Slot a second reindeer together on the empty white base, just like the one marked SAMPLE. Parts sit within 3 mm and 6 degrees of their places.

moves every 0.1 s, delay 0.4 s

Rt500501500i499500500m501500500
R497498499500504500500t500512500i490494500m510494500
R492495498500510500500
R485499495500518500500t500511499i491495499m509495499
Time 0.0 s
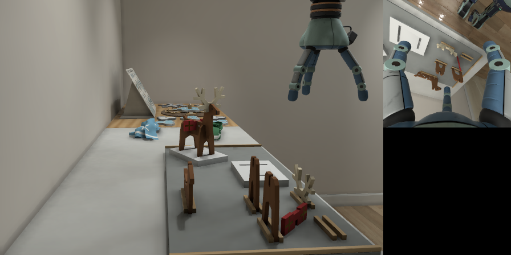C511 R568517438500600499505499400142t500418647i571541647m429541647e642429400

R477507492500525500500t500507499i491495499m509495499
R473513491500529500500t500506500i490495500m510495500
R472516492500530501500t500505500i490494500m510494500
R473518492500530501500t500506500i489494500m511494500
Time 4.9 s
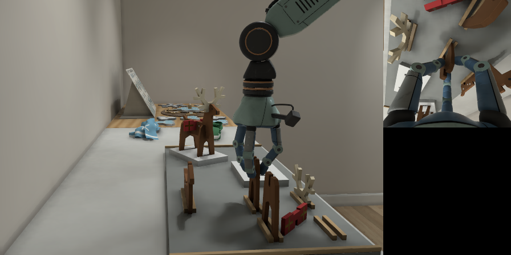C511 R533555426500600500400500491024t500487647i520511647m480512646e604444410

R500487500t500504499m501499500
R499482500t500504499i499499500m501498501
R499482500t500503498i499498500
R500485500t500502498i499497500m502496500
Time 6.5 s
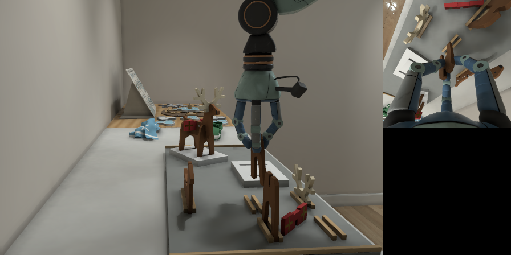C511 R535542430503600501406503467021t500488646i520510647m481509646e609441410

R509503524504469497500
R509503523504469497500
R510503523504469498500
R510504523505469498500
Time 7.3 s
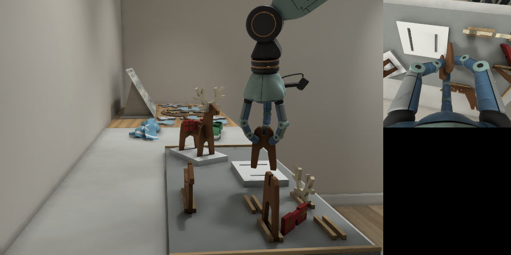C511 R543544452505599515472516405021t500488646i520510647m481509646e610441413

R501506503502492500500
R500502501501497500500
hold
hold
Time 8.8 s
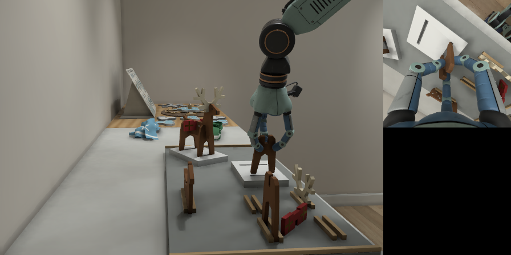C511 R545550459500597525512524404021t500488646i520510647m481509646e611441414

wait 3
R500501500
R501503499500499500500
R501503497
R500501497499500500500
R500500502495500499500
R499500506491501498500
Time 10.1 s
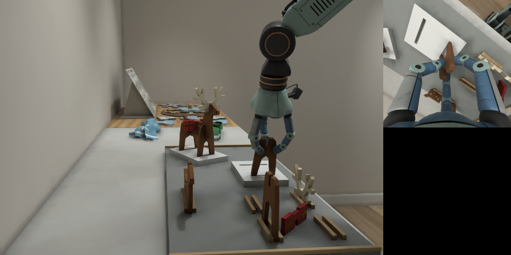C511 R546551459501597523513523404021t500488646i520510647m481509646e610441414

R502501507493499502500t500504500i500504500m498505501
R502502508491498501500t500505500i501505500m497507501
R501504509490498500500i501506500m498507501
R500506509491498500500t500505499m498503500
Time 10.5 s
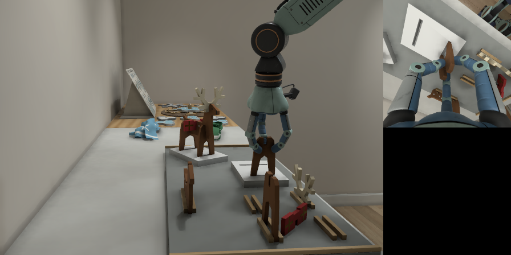C511 R545551460502599513508513401021t500488646i519509646m481509646e609442418

R500505506494499500500t500503500i501500500m500498499
Rt500500501i501495500m501496499
R500501500t500496502i499493500m501496500
Rt500494502i500493501m502494500
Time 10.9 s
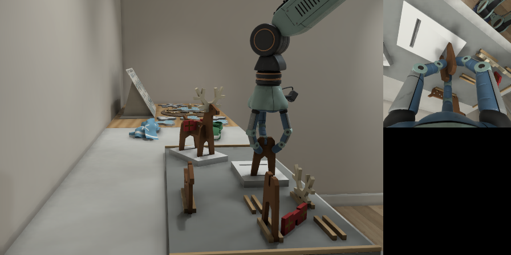C511 R545552463500600501510501400023t500491646i520514647m480515647e607444422

Rt500496500i500493500m501494500
Rt500498499i499494500m501498500
Rt500499498i497497499m500501500
Rt500503497i497500498
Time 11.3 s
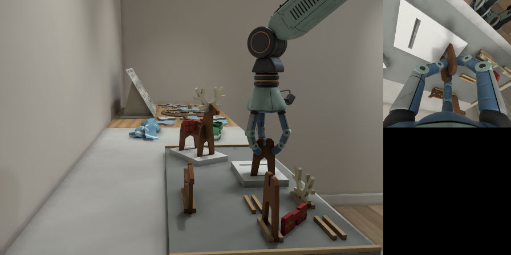C511 R545553465500600496511496401023t500491647i521513647m480513647e606446425

Rt500496499i503502499m498503499
Rt500496499i504501499
Rt500496499i505499499m497502499
Rt500495500i504502500m496503500
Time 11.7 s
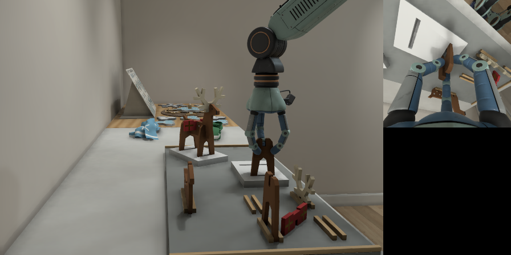C511 R545553465500600496511496401023t500486648i520508647m481509647e606446425

Rt500493501i504505501m495503501
Rt500495501i503506501m495503501
Ri504505501m495503501
Ri504504500m495503500
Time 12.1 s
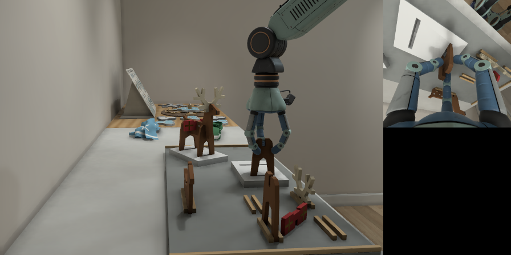C511 R545553465500600496511496401028t500483646i523509646m479512646e606446425

Ri504503500m495503500
Ri503503500m497502500
hold
hold
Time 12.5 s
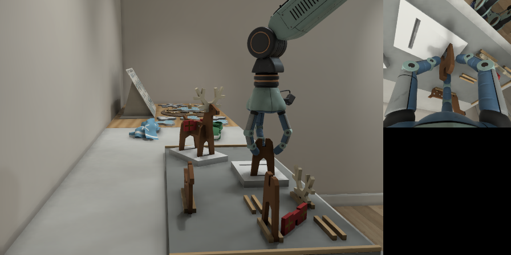C511 R545553465500600496511496401040t500477647i526514647m474515647e606446425

hold
hold
R500489500
R500477498500501500500
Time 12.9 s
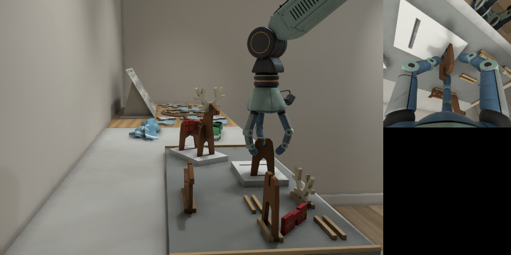C511 R545553465500600496511496401047t500477647i530517647m469518647e606446425

R499469491501508500500
R497467482501516500500
R495478469501523500500
R494491458500528500500
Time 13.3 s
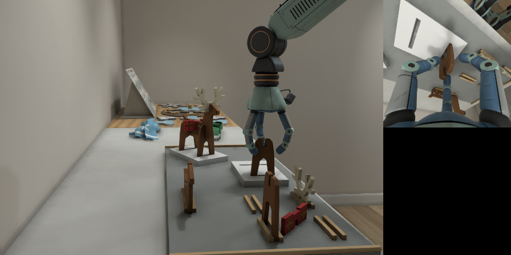C511 R545552465501600496511496401047t500477647i530518647m469518647e607445424

R493497453500530500500
R493499454500530500500
R492500454500531500500
R492501454500530499500
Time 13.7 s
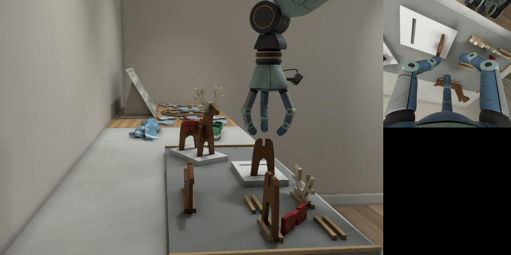C511 R544540457499600497489497401047t500477647i530518647m469518647e612440418

R493500454500530499500
R493500454500530500500
R493500455500530500500
R493501455500530500500
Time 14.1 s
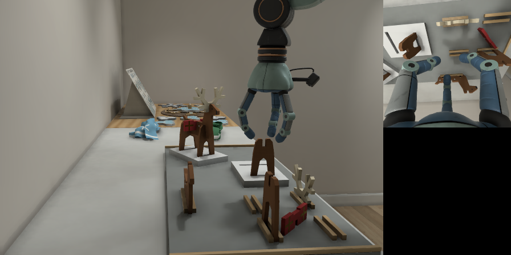C511 R541539436499600499446498416047t500477647i530518647m469518647e616438410

R493503457499529500500
R493505462499527500500
R495509473499521500500
R498512483499515500500
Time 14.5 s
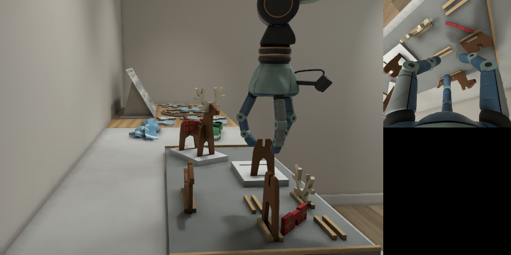C511 R538539416500600500414500448047t500477647i530518647m469518647e616437405

R499508492499508500500
R500503498
hold
hold
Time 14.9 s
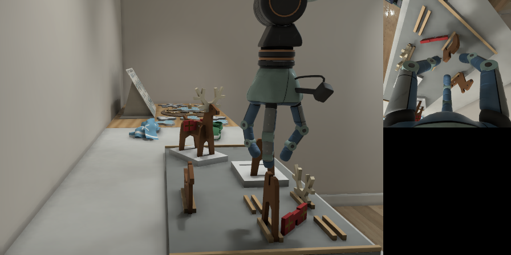C511 R536541400500600501401500485047t500477647i530518647m469518647e613439401

hold
R500506499
R500513499
R500519499
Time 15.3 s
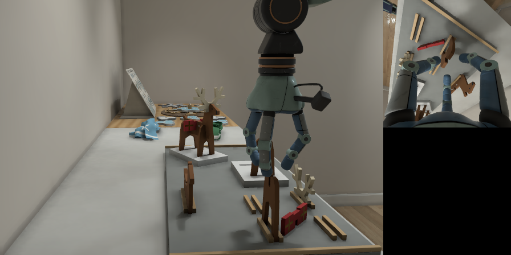C511 R536543398500600500400500492047t500477647i530518647m469518647e612439401

R500523500
R501520500
R500514500
R500508500
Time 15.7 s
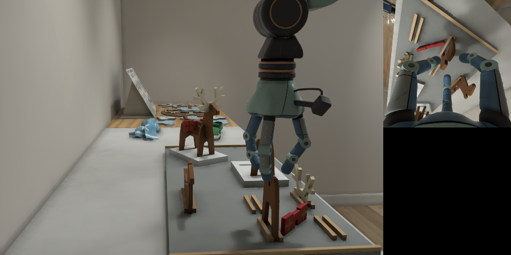C511 R536545397500600500400500492047t500477647i530518647m469518647e611440401

hold
hold
hold
Rt500504501i497498501m503498501
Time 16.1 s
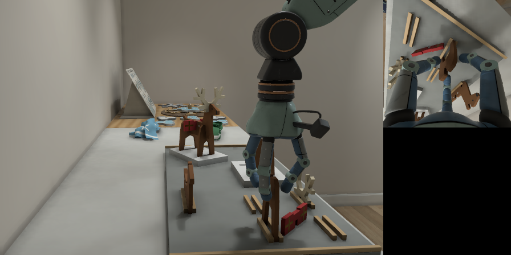C511 R536554397501600500400501492047t500477647i530518647m469518647e607442401

hold
Rt500504501i496498501m503498501
Rt500504501i495497500m504497500
Rt500505500i495497499m505497499
Rt500506499i495497499m505497499
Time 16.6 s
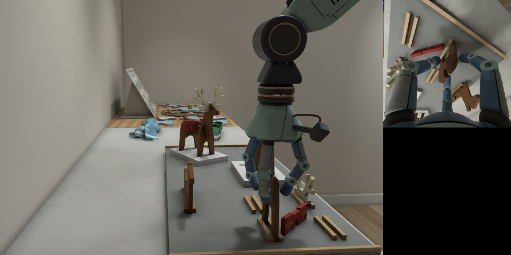C511 R536555397500600500400500492046t500477647i530518647m470518647e607442401

Rt500507498i495497499m505497499
Rt500505499m504498500
hold
Rm502499500
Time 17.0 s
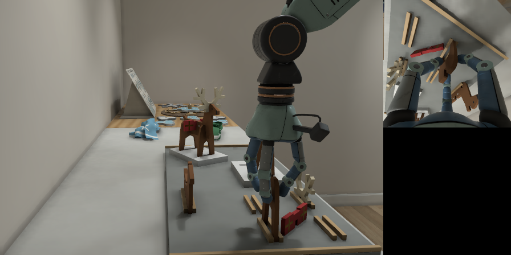C511 R536555397500600500400500492037t500482648i526515648m473515648e607442401

Rt500502500
hold
R500499500t500503499m502499499
R500496500i499499500m502498499
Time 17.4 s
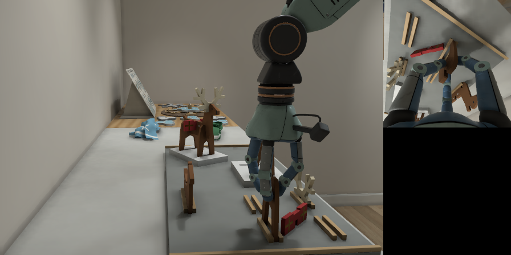C511 R536555397500600500400500492023t500490647i520512647m479512647e607442401

R500493500t500503498i499498500m503497499
R500487500t500502498i498497500
R500482500i498496499m502497499
R500482500t500501498m501497499
R499485500t500501499i498496498m500497499
R500492500
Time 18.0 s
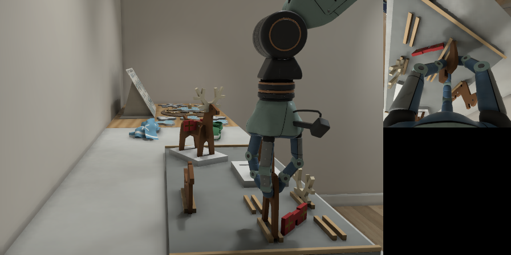C511 R536553397500600500400500492021t500491647i520512647m481512646e608442401

hold
hold
hold
R500489502500504500500
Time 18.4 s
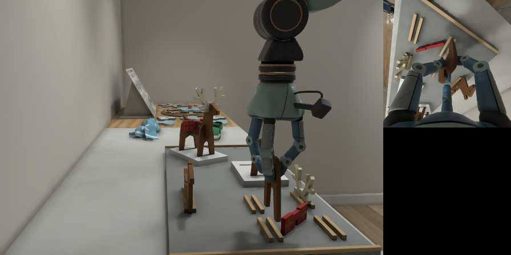C511 R536546397500600500400500492020t500489646i519510646m481510646e611440401

R500477507500509499500
R501469519500513498500
R502469532500517497500
R503473542500519496500
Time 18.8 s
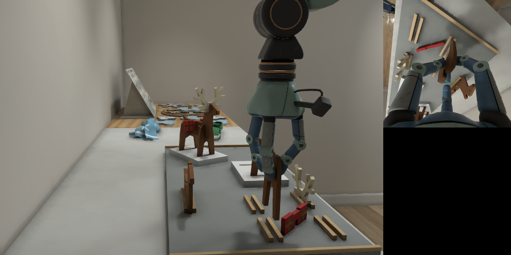C511 R536545397500600500400500493020t500489646i519510646m481510646e611440401

R504481548499519496500
R504488550499518497500
R504492552499518497500
R504494552499519497500
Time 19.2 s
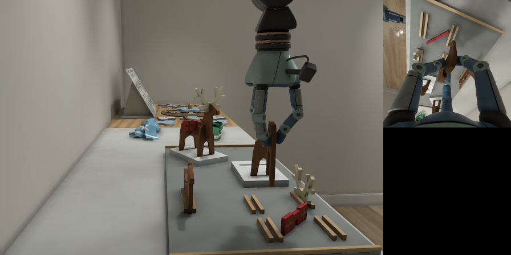C511 R536532408503600499401503515020t500489646i519510646m481510646e615438403

R504495554499519497500
R504495553499519497500
R505494552499519497500
R505494552499518498500
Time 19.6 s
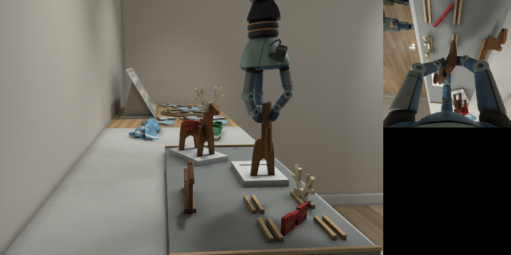C511 R538527430507600495409509541020t500489646i519510646m481510646e614438409

R504495553498519498500
R504496552498519498500
R504498552498518498500
R505504552498518498500
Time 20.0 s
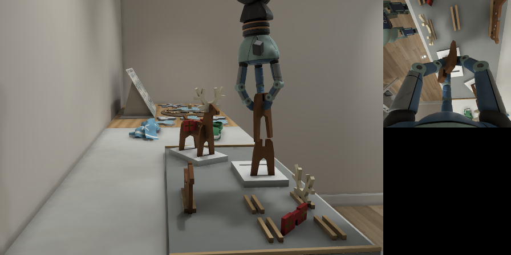C511 R540524453509599489426514565020t500489646i519510646m481510646e609442418

R505513550498519499500
R504526540498519499500
R503537529497518499500
R501543515498517500500
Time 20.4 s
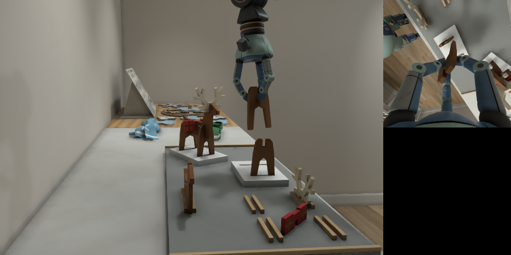C511 R542523476508598483447519583020t500489646i519510646m481510646e604449431

R501543506498516500500
R501536500499513500500
R501526499499509501500
R500513499
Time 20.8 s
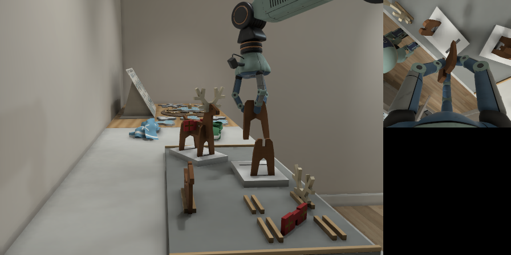C511 R543535492505597476473524593020t500489646i519510646m481510646e601459445

R500504500500501500500
hold
hold
R500499500
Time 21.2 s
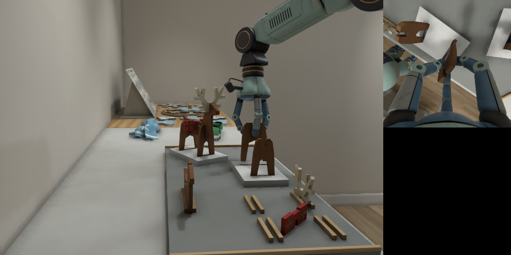C511 R543549492500596474489526596020t500489646i519510646m481510646e600462448

hold
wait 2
R499501501497501500500
R498502503494501500500
R498503503495500500500
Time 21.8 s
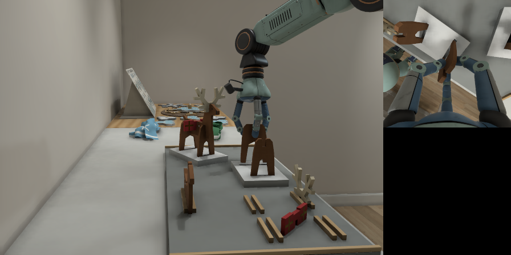C511 R543550492500596474490526596020t500489646i519510646m481510646e599463448

R498502502497500500500
hold
R500500500499500500500
hold
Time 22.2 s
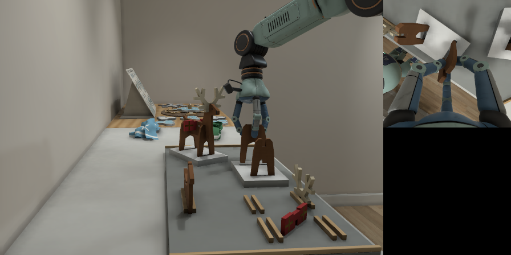C511 R542550493500595469490531595020t500489646i519510646m481510646e599465450

hold
hold
hold
hold
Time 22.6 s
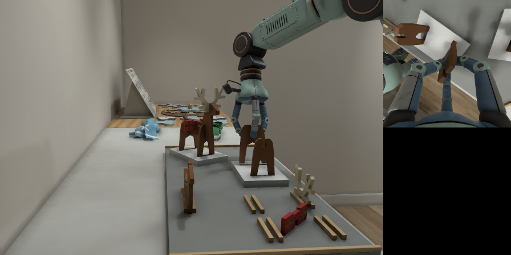C511 R542550493500594467490533594020t500489646i519510646m481510646e598467452

R500501501500500499500
R499503502
R499503503500500499500
R499502503
R501501499504500501500
R502500495508501501500
R502498493508503501500
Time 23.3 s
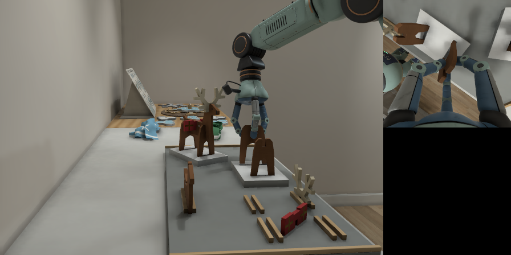C511 R542551493501594466490534594020t500489646i519510646m481510646e598468453

R502499495506504501500
R501500497505503499500
R499500497505501498500
R498501494507499499500
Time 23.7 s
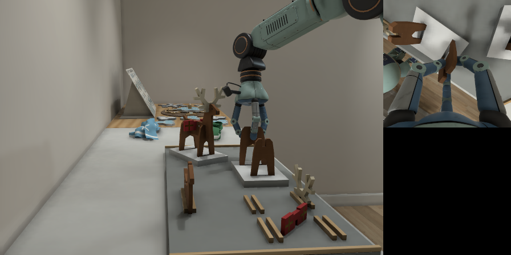C511 R542552493501596472491528596020t500489646i519510646m481510646e598465450

R499501492509498499500
R500503491510498500500
R500506491509499501500
R500505494506499500500
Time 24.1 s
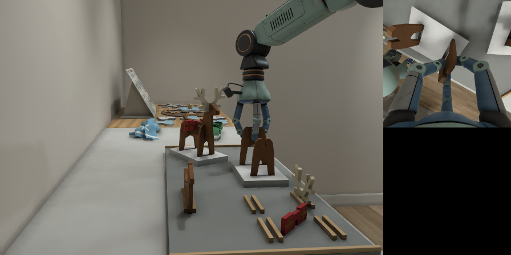C511 R543552492500598480495520598020t500489646i519509646m481510646e599461446

hold
hold
hold
hold
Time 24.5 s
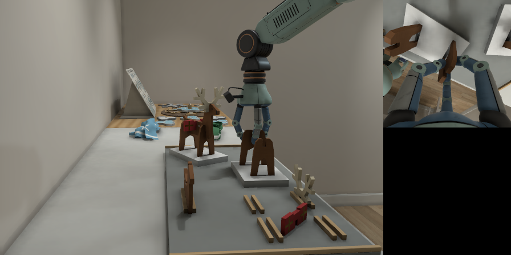C511 R542553488500600493493507600020t500489646i519509646m481510646e601455439

Rt500496499i503502499m497502499
hold
Rt500496499
Rt500496499i504502500m496502500
Rt500494501i505504501m495503501
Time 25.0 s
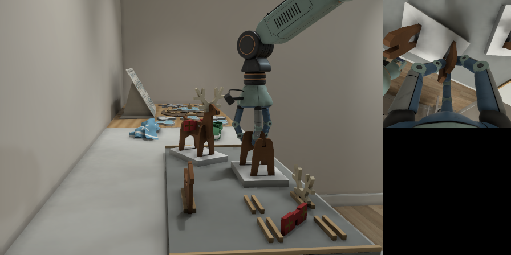C511 R542554488501600495492505600020t500488646i519509646m481510646e601455438

Rt500493501i505504501m494504501
Ri506504501m494504501
Ri506504501m494504501
hold
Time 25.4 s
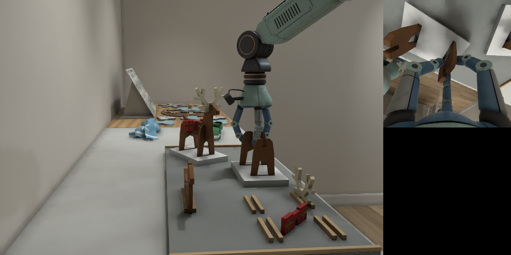C511 R542554488501600495492505600029t500483645i522512645m477512645e601455438

hold
hold
hold
R500489500
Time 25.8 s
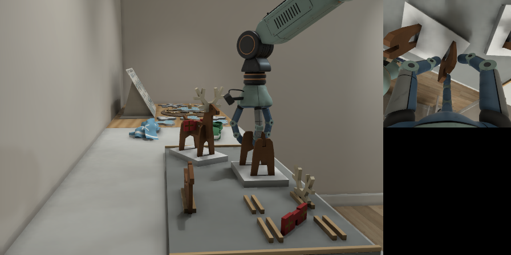C511 R542554488501600495492505600044t500477646i529516646m471517646e601455438

R499477499500499500500
R495466495500493500500
R490464488500485500500
R480478476501477500500
R471496466501472500500
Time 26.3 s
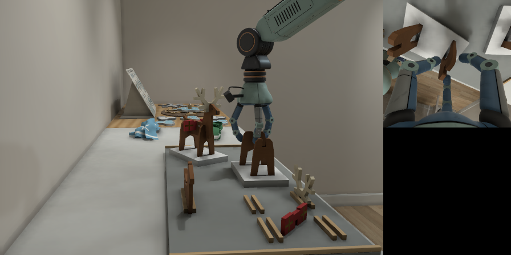C511 R542550488501600495492505600047t500477646i530517646m469518646e601454437

R467507461500470500500
R468510462500471500500
R468512461500470501500
R468512462500470501500
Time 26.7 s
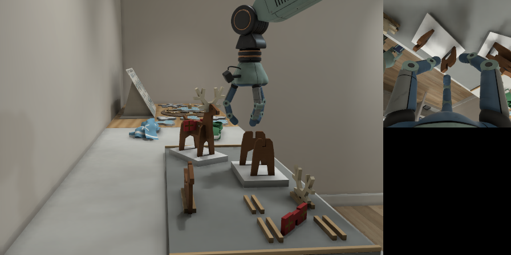C511 R536539480501600497466504594047t500477646i530517646m469518646e602451433

R468511461500470501500
R468511461500470501500
R468511462500470501500
R468512463500471501500
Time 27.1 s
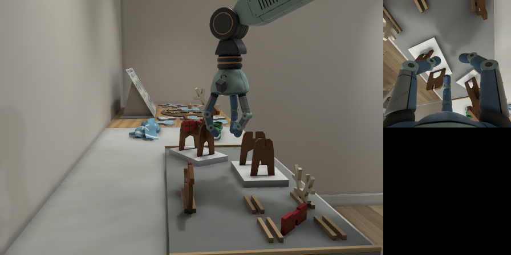C511 R522543463502600498428503570047t500477646i530517646m469518646e596454427

R470514465500473501500
R474515468500475501500
R482516477499479501500
R489515487499485501500
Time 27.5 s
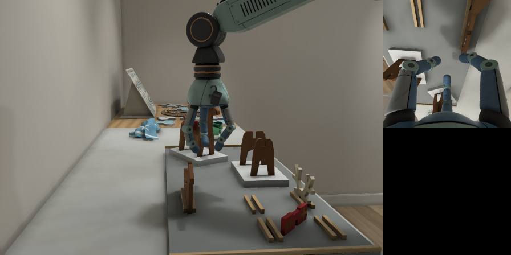C511 R508548446502600500405502531047t500477646i530517646m469518646e588460421

R495510495500493501500
R499503499500498501500
hold
R500500500
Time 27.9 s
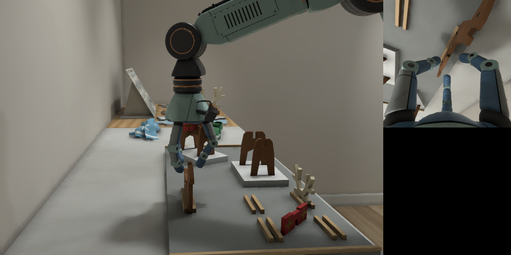C511 R499555434501600500400501496047t500477646i530517646m469518646e580468417

hold
hold
hold
R502506499
